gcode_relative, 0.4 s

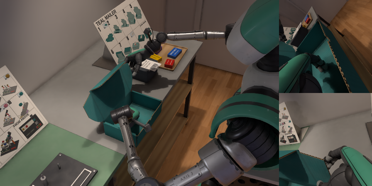R 613 -167 876, -12 84 -54, 97 -2 -24, 33, tips 15 22 124, 24 70 125, 7 70 125, -10 40 66, -22 39 60. L 509 32 758, 25 -2 -97, -4 100 -3, 61, tips 12 -9 124, 22 -85 125, 6 -85 125, -10 -40 64, -21 -39 58. Base. Camera 84 734 1635, 36 -68 -64, -89 -46 -1

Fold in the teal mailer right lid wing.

T1 G91 G1 X0.0 Y0.0 Z0.0 A0.0 B0.0 C0.0 S19.9
T1 M100 (thumb) 0.1 3.0 0.0
T1 M100 (index) 0.0 -5.8 0.0
T1 M100 (middle) 0.0 -5.8 0.0
